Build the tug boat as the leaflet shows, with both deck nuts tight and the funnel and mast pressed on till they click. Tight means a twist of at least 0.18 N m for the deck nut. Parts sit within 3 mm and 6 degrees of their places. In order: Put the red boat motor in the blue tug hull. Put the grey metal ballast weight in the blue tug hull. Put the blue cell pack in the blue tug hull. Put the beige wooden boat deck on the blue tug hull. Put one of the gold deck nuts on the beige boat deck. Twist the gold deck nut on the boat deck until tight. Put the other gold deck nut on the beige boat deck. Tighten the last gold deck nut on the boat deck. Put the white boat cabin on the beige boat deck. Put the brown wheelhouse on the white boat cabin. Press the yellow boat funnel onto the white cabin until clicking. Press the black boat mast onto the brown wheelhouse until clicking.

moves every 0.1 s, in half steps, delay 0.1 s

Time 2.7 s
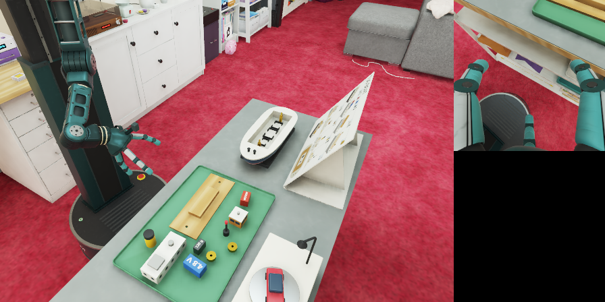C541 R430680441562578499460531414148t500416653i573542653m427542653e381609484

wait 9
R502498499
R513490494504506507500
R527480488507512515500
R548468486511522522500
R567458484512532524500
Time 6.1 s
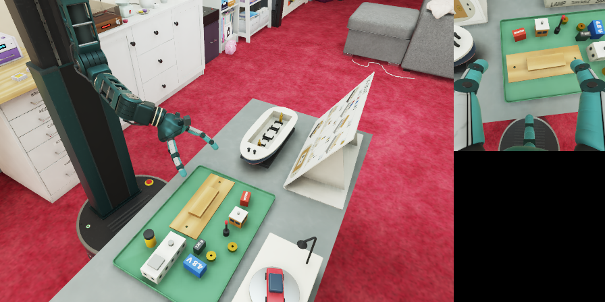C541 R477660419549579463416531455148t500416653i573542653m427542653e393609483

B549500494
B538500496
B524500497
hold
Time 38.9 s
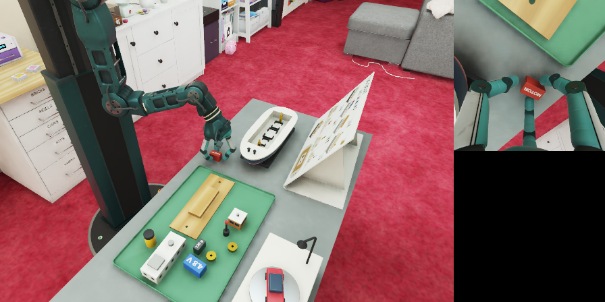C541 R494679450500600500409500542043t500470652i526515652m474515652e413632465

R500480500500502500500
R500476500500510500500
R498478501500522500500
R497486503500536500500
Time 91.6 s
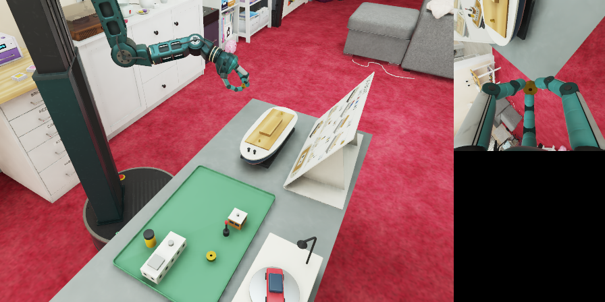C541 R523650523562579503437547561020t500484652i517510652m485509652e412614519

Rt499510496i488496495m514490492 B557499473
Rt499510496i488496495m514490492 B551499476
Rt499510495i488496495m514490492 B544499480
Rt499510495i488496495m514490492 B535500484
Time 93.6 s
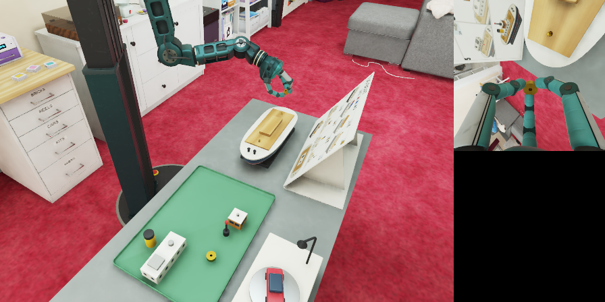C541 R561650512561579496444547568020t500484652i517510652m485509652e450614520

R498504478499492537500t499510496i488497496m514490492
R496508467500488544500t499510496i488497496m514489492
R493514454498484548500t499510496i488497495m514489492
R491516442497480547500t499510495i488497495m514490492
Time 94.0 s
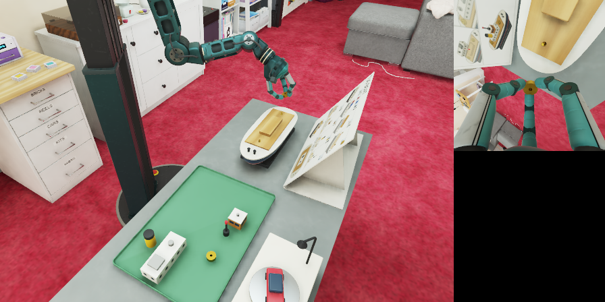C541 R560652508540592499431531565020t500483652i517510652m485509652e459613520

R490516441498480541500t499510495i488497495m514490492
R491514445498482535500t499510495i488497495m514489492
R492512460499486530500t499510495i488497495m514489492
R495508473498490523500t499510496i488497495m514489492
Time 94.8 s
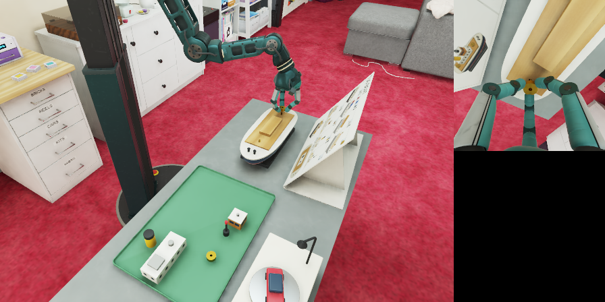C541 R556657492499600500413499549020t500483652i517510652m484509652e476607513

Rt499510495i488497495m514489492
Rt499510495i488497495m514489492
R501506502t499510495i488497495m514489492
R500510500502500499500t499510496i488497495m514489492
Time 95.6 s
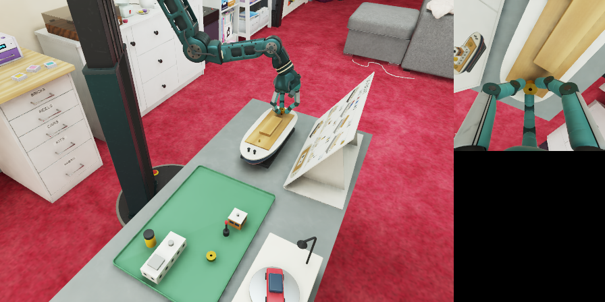C541 R556659492500600501413500550020t500483652i517510652m484509652e476607513

R500504500t499510495i488497495m514489492
Rt499510495i488497495m514489492
Rt499510496i488497495m514489492
Rt499510496i488498495m514489492
R500502500500514500500t499510496i488498495m514489492
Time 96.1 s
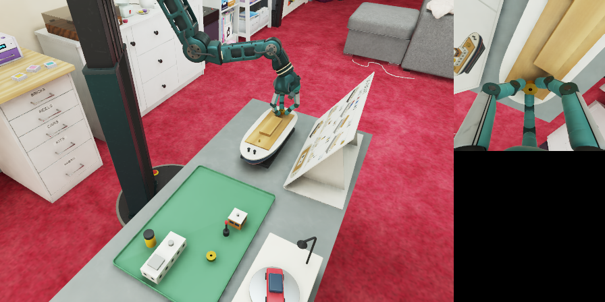C541 R556660492500600501413500550020t500484652i517510652m484509652e476607513

R500502500503556503500t499510495i488498495m514489492
R500502500504594505500t499510495i488498495m514489492
R500502500504610505500t499510495i488498495m514489491
R500502500503614503500t499510496i488498495m514489492
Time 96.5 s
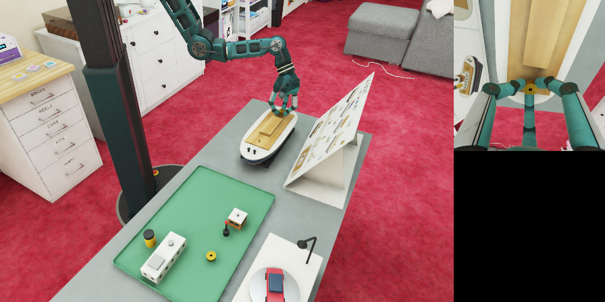C541 R556661492500600504445497583020t500484652i517510652m485509652e480605514

R500502500504616502500t499510496i488498495m514489492
R500502500504616502500t499510496i487498495m514489492
R500502500501616502500t499510496i487498495m514489492
R501502502501614502500t499510496i487498495m514489492
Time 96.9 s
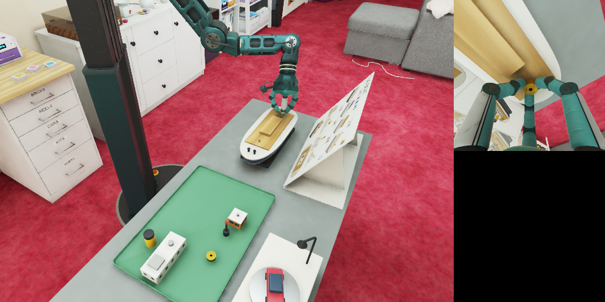C541 R556661492503600505526494596020t500484652i518510652m485509652e492598514

R501502502501614502500t499510496i487498495m514489492
R501500502501614502500t499510495i487498495m514489492
R501500502501614502500t499510495i487498495m514489492
R501502502503616500500t499510495i487498495m514489492
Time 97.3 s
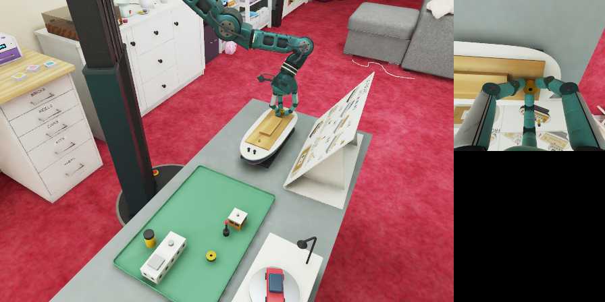C541 R555661492506600501589494546020t500483652i518510652m485509652e504586510

R501500502502616499500t499510495i488498495m513490492
R501500502502616499500t499511495i488498495m513490492
R501500502502616499500t499511496i488498495m513490492
R503500500503616500500t499510496i488498495m513489492
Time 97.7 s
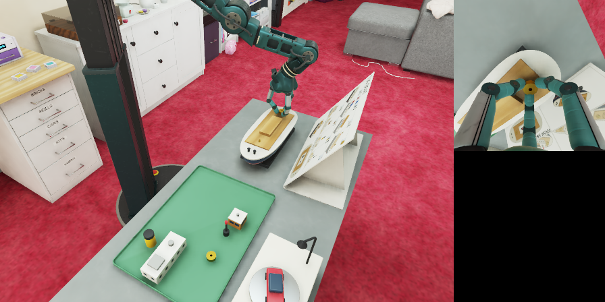C541 R555661492505600496593494464020t500483652i518510652m485509652e509578504

R503502500502614499500t499510495i488498495m513489492
R503502500502614499500t499510495i488498495m513489492
R503500500502616496500t499510495i488498495m513489492
R503502500502616496500t499510496i488498495m513489492
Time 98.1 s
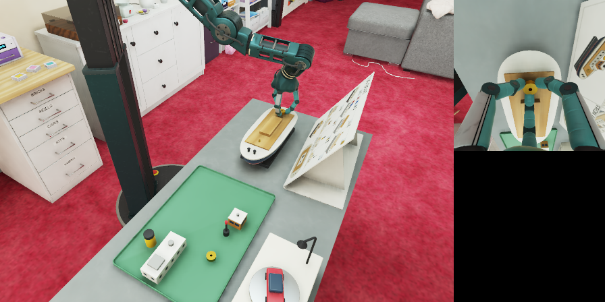C541 R555661493500600493536494407020t500483652i517510652m485509652e502586500

R503502500500616497500t499510496i488498495m513489492
R503500497500616497500t499510496i488498495m513489492
R503502497500616497500t499510496i488498496m513489492
R502502499500614497500t499511496i488498496m513489492
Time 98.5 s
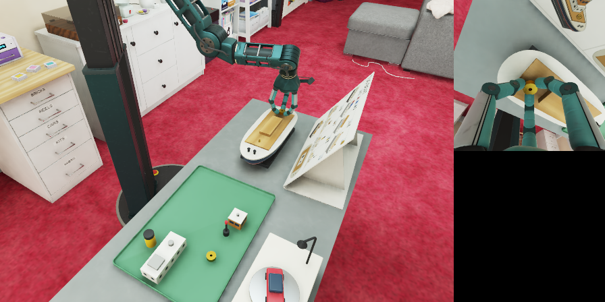C541 R555661493495600495454493412020t500483652i517510652m485509652e489597502

R502502499499614498500t499511495i488498495m513489492
R500502497499614498500t499510495i488498495m513489492
R500502497499616498500t499510495i488498495m513489492
R502502499499602498500t499510495i488498495m513489492
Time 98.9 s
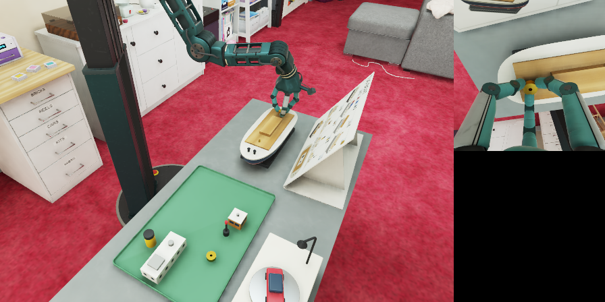C541 R556661493493600500403493475020t500483652i517510652m485509652e480604507

R502500499499558498500t499510496i488498495m514489492
R500500500499520498500t499510496i488498495m514489492
Rt499510496i488498495m514489492
Rt499510496i488498495m514489492
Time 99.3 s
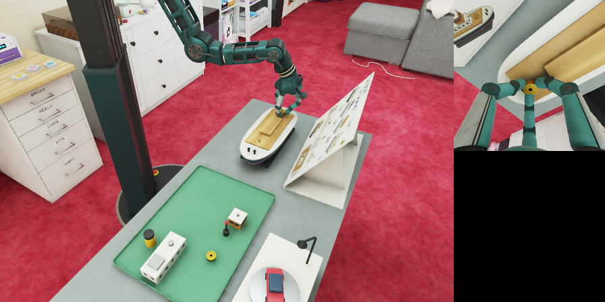C541 R556661492495600502401494512020t500483652i517510652m485509652e478606510

R500500500500498500500t499507497i492499497m509493495
R499498498497492500500t500501499i498500499m502498499
R497496500497474500500t500499500i501500500m499500500
R497496500498436501500t500499500i501501500m499501500
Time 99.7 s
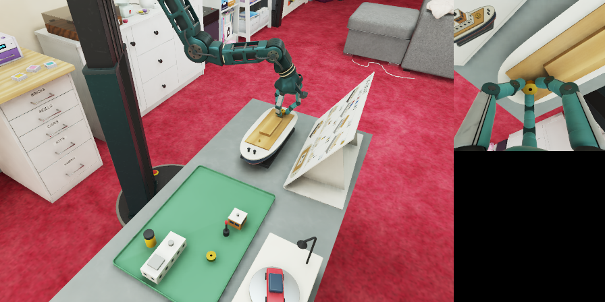C541 R556661492495600501400495508022t500482652i518510652m484509653e478606510

R497498500500402503500t500499500i502501500m499501500
R500500500500386500500t500499499i503502500m498501499
R500500500500382500500t500497499m497502499
R500500500501384502500i501500500m498501500
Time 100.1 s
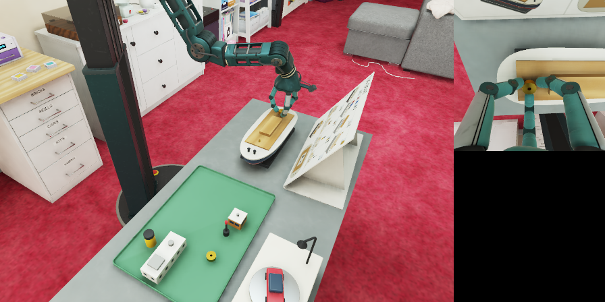C541 R555660492495600496419494441027t500480652i520512652m482510652e481604506

R501498502501384502500i499499500
R501498502501384502500t500499500m499501500
R500498500500382500500i499500500
R500500500500384500500
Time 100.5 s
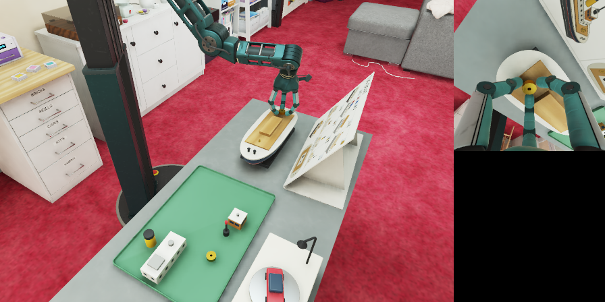C541 R555660492500600493492493401030t500477652i520511652m480512652e491596502

R500500500501384502500t500499500i501500500
R500498500501384502500
R500498500500384500500
R501500502500384500500
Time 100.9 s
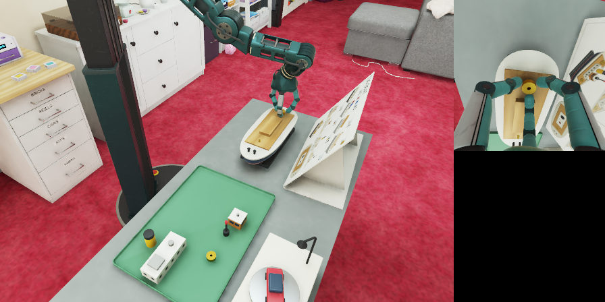C541 R555660492505600495570493429031t500476652i520512652m479512652e503585500

R500498500498384501500
R500498500498384501500
R501500502500384500500
R501500502500384500500
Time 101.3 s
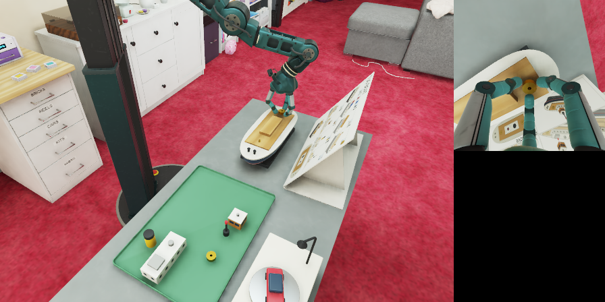C541 R555660492507600501600493505031t500476652i520512652m479512652e508580505

R500500500499382498500
R500500500499384498500
R500502500499384498500
R501502502499384498500
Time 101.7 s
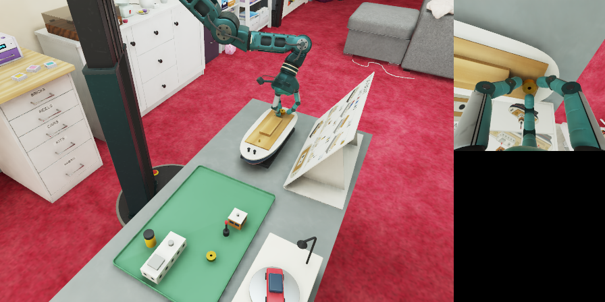C541 R556660492504600506561493579031t500476652i520512652m479512652e501590511

R500500500499384498500
R500500500499384498500
R498500501500384500500
R498500501500384500500
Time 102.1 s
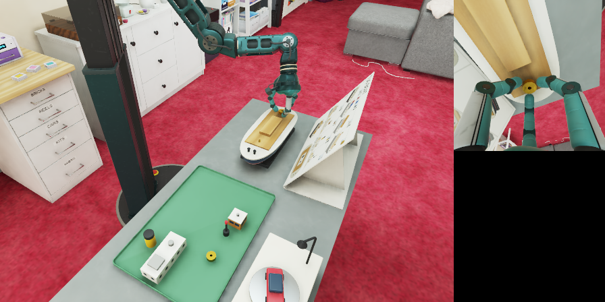C541 R556660492498600507480493598031t500476652i520512652m479512652e489600514

R500502500499384498500
R500502500499384498500
R500502500500398497500
R502500499500442497500
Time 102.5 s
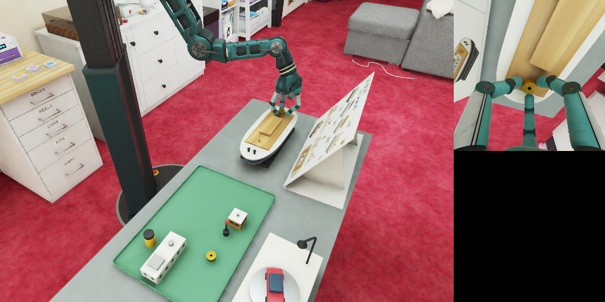C541 R556660492494600503414493550031t500476652i520512652m479512652e480605513

R500500497500480500500
R500500500
hold
hold
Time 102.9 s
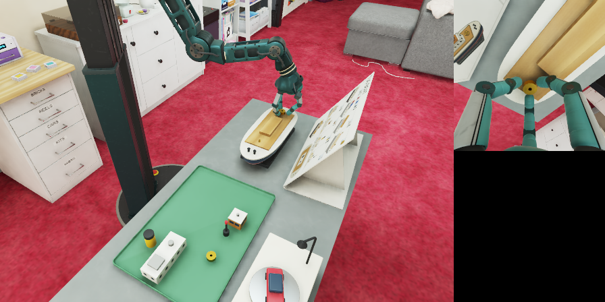C541 R556660492494600502406493534031t500476652i520512652m479512652e479605511

hold
Rt500504500i497498500m504498500
hold
Rt500504500i497498500
Rt500504500i496498500m504498500
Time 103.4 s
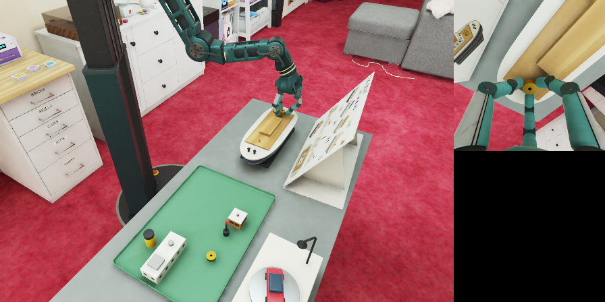C541 R556660492494600502406493535025t500480652i518511652m482510652e479605511

Rt500504500i499499500m499500500
Rt500502499i496498498m504498498
Rt500505497i491495495m510494495
R500500500500502500500t500509495i487492493m514492493
R500500500500534500500
